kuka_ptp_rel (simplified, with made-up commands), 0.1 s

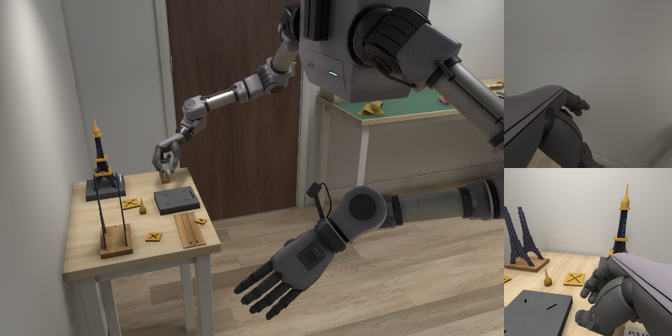R joints -11 51 83 107 -37 -25, 430 -460 79, 15 59 -79, 99 -8 13, 18, tips 15 30 125, 22 63 125, 5 63 125, -11 40 66, -27 37 59. L joints -47 47 131 -6 -32 102, 348 331 192, 37 -53 -77, -82 -58 0, 96, tips 15 12 123, 26 -105 124, 5 -106 125, -16 -106 122, -40 -102 103. Torso joints 639. Base. Camera 558 928 700, -28 -87 -41, -95 31 -1

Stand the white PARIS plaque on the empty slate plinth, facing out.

R: PTP_REL {A1 1.86, A2 -0.65, A3 -2.95, A4 1.97, A5 -2.74, A6 -3.24}
L: PTP_REL {A1 0.02, A2 -0.06, A3 0.02, A4 0.05, A5 -0.02, A6 -0.10}
